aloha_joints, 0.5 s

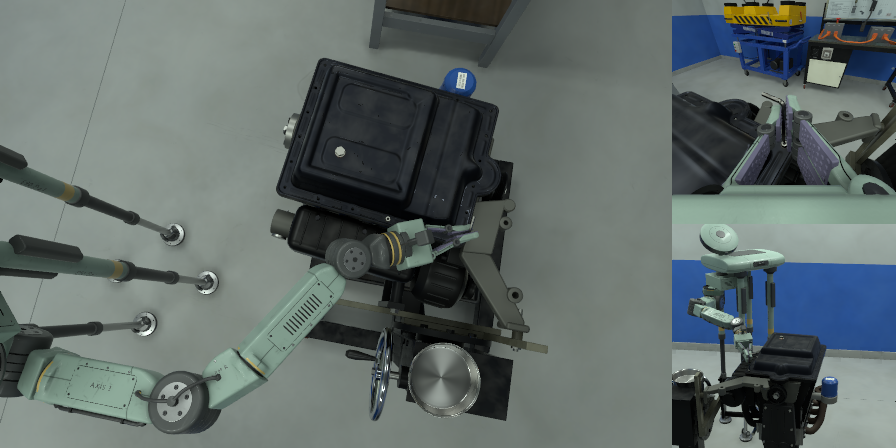R joints -40 102 -101 65 -143 35 76, 509 831 1014, 34 90 -28, 93 -36 -1, 4. Torso joints 617. Camera 476 552 1885, -14 9 -99, 56 83 0
[-0.700, 1.783, -1.771, 1.135, -2.497, 0.617, 1.323, 0.03, 0.617]

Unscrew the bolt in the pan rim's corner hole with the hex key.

[-0.767, 2.009, -2.338, 1.025, -1.920, -0.090, 1.142, 0.00, 0.617]
